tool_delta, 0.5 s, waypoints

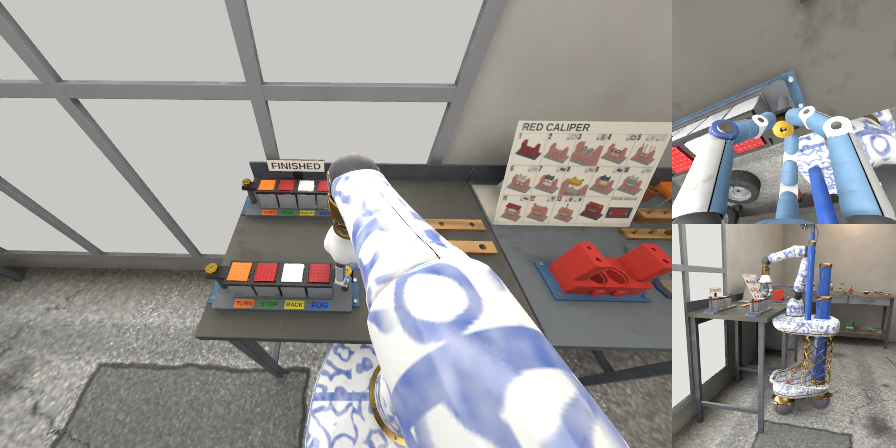R 24 465 258, 0 100 0, 58 0 -81, 21, tips 0 -19 147, 17 1 145, -10 17 145. Base. Head 0 50. Camera 1439, 0 77 64, 100 0 0

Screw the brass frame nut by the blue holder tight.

R499500499500499431513t500494500i505510501m490498501 B500500500
